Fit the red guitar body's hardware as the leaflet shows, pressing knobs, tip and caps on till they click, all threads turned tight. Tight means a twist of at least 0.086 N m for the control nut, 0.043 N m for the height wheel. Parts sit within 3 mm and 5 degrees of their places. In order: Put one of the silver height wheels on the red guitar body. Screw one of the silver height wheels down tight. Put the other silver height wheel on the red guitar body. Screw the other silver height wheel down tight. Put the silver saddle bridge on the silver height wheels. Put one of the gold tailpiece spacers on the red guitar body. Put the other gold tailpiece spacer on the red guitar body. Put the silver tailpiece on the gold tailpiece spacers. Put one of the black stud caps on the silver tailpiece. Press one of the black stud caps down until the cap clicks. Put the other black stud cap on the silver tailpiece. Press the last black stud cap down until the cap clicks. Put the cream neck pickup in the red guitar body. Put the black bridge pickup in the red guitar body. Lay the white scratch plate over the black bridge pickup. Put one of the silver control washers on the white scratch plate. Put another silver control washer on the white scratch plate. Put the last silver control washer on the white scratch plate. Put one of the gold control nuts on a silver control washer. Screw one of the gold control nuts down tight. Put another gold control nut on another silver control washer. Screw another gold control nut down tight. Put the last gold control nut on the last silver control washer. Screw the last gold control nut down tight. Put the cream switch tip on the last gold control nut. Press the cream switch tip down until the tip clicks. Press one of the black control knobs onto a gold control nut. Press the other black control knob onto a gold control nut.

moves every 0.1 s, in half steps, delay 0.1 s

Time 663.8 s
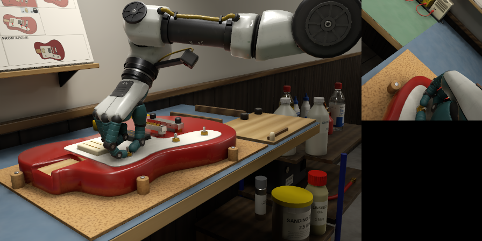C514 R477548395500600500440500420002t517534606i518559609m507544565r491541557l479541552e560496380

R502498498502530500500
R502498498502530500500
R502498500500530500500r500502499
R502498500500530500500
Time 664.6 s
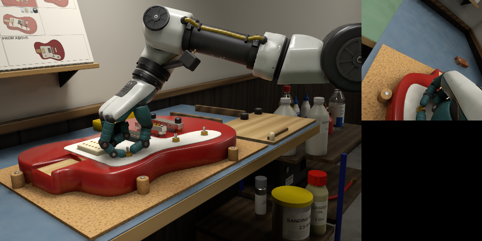C514 R477548395500600500413500451003t516534606i518559609m507545563r490543556l478542551e568507375

R502498500502514500500
R502498500500510500500
R502498500500510500500
R502498500500510500500
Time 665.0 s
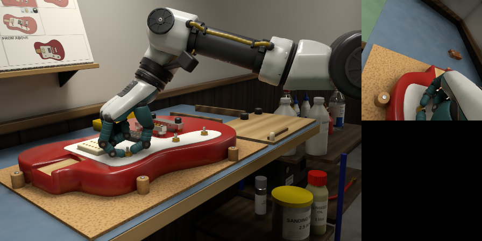C514 R477548395500600500409500459003t517534606i518559609m507545563r490543556l478542551e569508373

R502498500502516500500
R502498500502522500500
R502498500500528500500
R502498500500530500500
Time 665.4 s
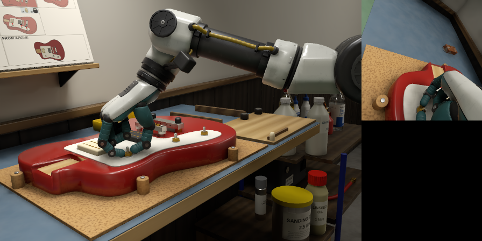C514 R477548395500600500404500471003t516534606i518559609m507545563r490543556l478542551e570510370

R502498500500526500500
R502498500502518500500
R502498502502512500500
R504498502500510500500
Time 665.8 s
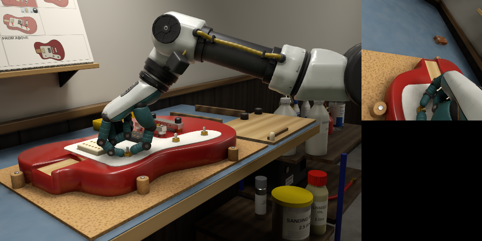C514 R477548395500600500401500486003t516534606i518559609m507545563r490543556l478542551e572511367

R504498502500510500500
R502498500500512500500
R502498500502512500500
R502498500502510498500
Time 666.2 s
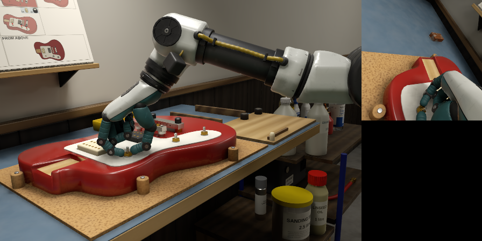C514 R477548395499600500400499493003t516534606i518559609m507545563r490543556l478542551e572512366

R504498500500510498500
R504498502500510500500
R504498502500510500500
R504498500502512500500
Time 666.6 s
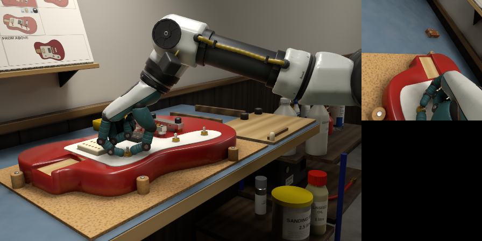C514 R477548395500600500400500500003t516534606i518559609m507545563r490543556l478542551e572512364

R504498500502516500500
R504498502502522500500
R504498502500524500500
R504498502500518500500
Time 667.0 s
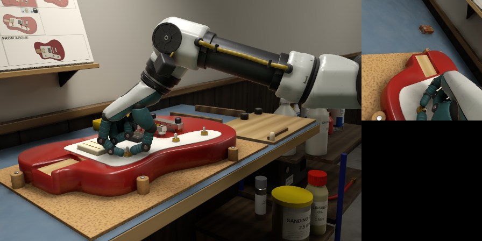C514 R477548395499600500401499512003t515534606i518559609m507545563r490543556l478542551e573513361

R504498502500514498500t507519489
R502496498500498500500
hold
hold
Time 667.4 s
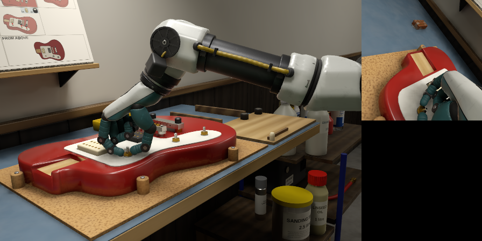C514 R477548395499600500401500516003t514534606i518559609m507545563r490543556l478542551e573513361

hold
hold
R502496496500500500500
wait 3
Rt507516491i504483488
Rt503506497i502493496
Rt500499500i500501500
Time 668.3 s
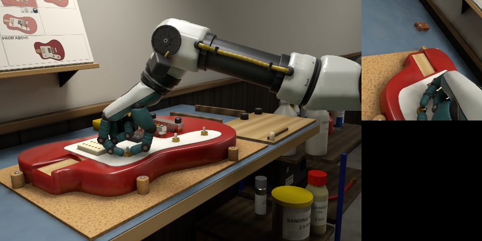C514 R477548395499600499401500515003t514534606i518559610m507545563r490543556l478542551e573513361

Rt499496501i499503500
R500496496t499494501i499505499
Rt501495501i499508499m500499505r500499502l500499503
Rt502498499i499505499m500498507r500498506
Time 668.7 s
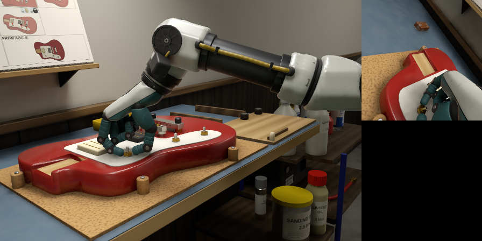C514 R477548395500600499401500515010t514529607i518563609m507545563r490543556l478542551e573513361

Rt503500499i500502499m500498507r500499504l501498506
Rm500500506r500497504
R502490498r500498504l500500503
R502482498502500500500i500499500m499501503l500500502
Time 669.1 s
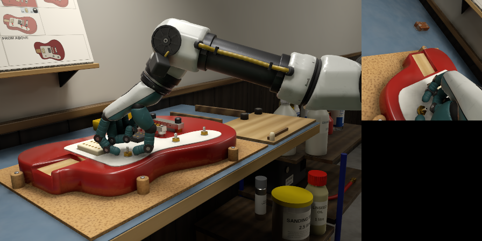C514 R477547395499600499401500515011t517529606i517566608m507543572r490540562l479539557e573513361

R502468498l500500502
R500454498m500500501r500501502
R500446498
R500446498
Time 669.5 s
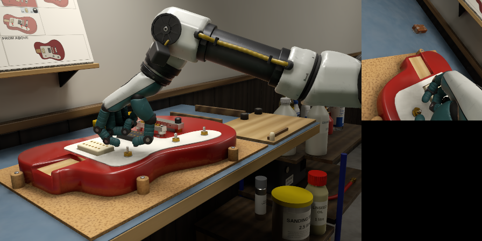C514 R477542395499600500401499515011t517529606i517566608m506543574r490539565l478539559e572512361

R502458496500500498500
R502470498
R502484498
hold
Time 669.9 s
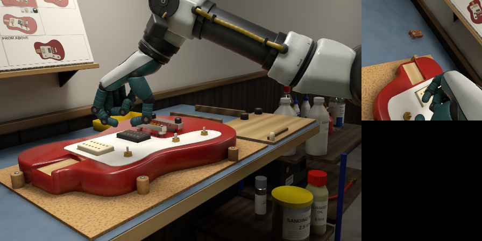C514 R477534395500600500401500515011t517529606i517566608m506543574r490540566l478539559e569510361

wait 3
Rt501499501i500501501
Rt501494508i498508510
Rt501481517i497522517
Rt499468516i498530514
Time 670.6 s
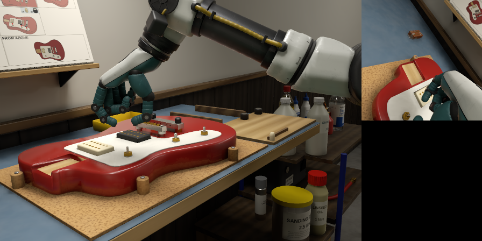C514 R477533395500600500401500515024t518521616i515576620m506543574r490540566l478539559e569510361

Rt498469508i500529504
Rt498479500
Rt498490498
hold
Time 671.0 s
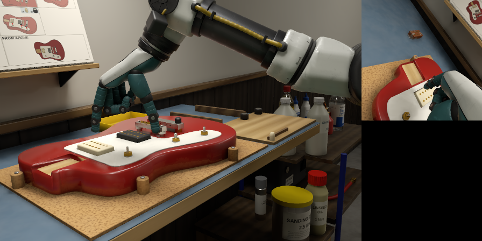C514 R477533395500600500401500515068t516491624i515604624m506543574r490540566l478539559e569510361

Ri500501500
B499498500
B496492500
B491482500
B487473499
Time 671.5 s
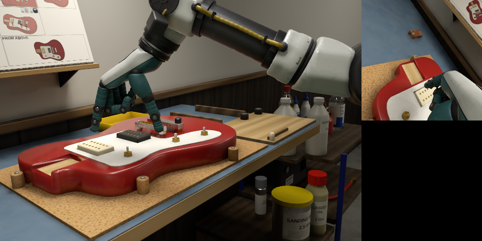C514 R478533396500600500401500515072t515488623i515606624m506543574r490540566l478539559e572510364

B484469499
B485471499
B488476499
B493485500
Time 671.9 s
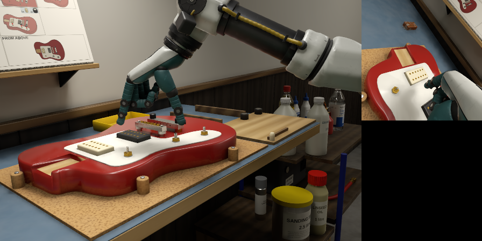C514 R490533409500600500401500515072t515488623i515606624m506543574r490540566l478539559e582510375

hold
hold
hold
hold
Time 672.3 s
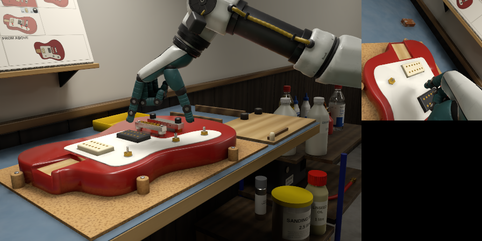C514 R490533409500600500401500515072t515488623i515606624m506543574r490540566l478539559e582510375

hold
hold
hold
hold
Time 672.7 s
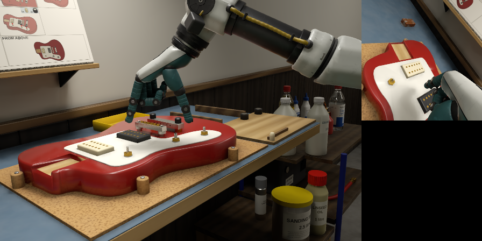C514 R491533410500600500401500515072t515488623i515606624m506543574r490540566l478539559e583510376

hold
hold
R508496501500498500500t500506501i500497501
R519496508500496500500t500517502i500489502
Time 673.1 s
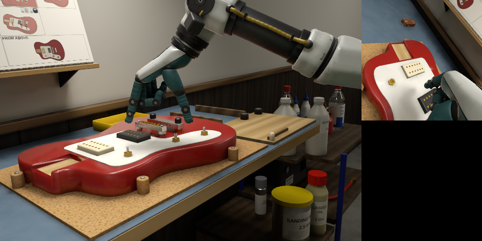C514 R491533410500600500401500515071t515488623i515606624m506543574r490540566l478539559e583510376

R534498516500494500500t500516501i500489501
R548498522500490500500t500513500i500487500
R564496534500486500500t500512500i500489500
R579496542500482500500t500515500i500487500
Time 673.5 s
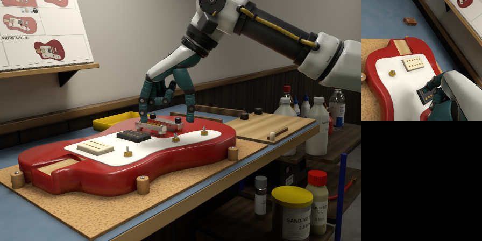C514 R497533413500600500401500511048t515505624i515592625m506543574r490540566l478539559e587513379

R591498547500478500500t500515500i500487500
R595500550500478500500t500511500i500488500
R594502552500478500500t500508500i500488500
R593504550498478500500t500508500i500488500
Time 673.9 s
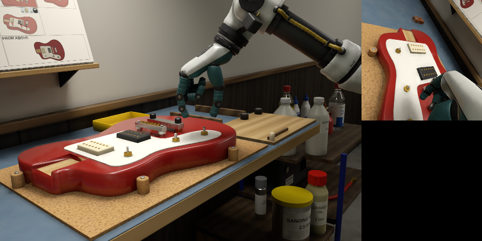C514 R517534424499600501400499495021t515523625i515574625m506543574r490540566l478539559e607520398

R589504547498480498500t500503499i500495499
R581506542498480498500t501515496i502484496m500500498r500500498l501500498
R576508539500482500500t500504499i500495499m499500500r499500500l501500500
R570510537500484500500t501515496i502485496m500500498r500500498l500500499
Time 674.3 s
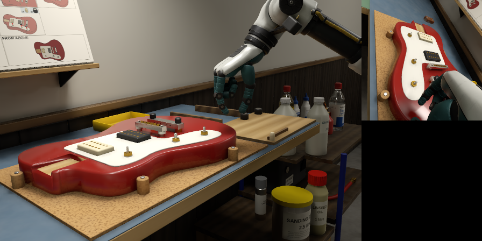C514 R533535433500600500402500482008t515530623i516563624m507543574r490540565l479539559e624517413

R563512532498486500500t500494502i499506502m500500501r500500501l500500501
R555514529498486500500t501506498i501494498m500500499r500500499l500500499
R547516526500488500500t499491503i498509503m500500502r500500502l500500501
R541516523500490500500i499506502m500500501
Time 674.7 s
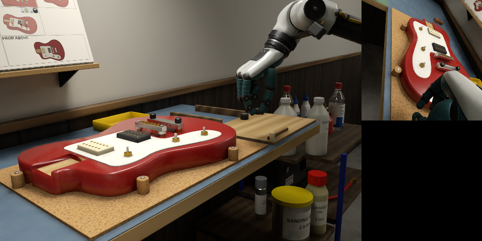C514 R547539440500600500405500470000t516537622i517556623m506543573r490540565l479539558e647503431

R534520518500490500500t499493502
R529522514500492500500
R521526511500492500500
R515526508500494500500
